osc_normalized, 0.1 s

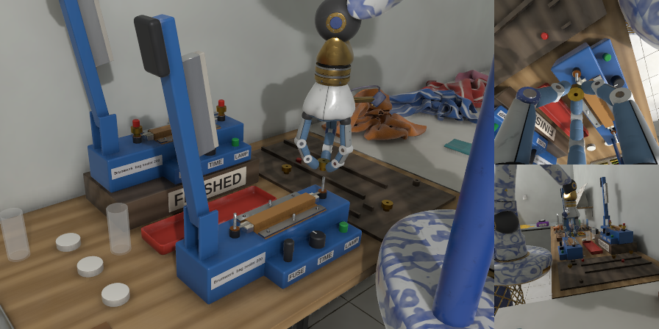R 269 256 145, 0 0 -100, -91 41 0, 17, tips 0 -17 147, 14 8 147, -14 8 146. Base. Camera -540 471 528, 90 -8 -43, -8 -100 3

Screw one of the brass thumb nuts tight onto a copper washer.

[0.000, 0.000, -0.012, -0.014, 0.000, 0.000, 0.97, 0.000, 0.007, -0.006, 0.000, 0.000, 0.000, -0.007, -0.007, 0.007, 0.000, 0.000, 0.000]
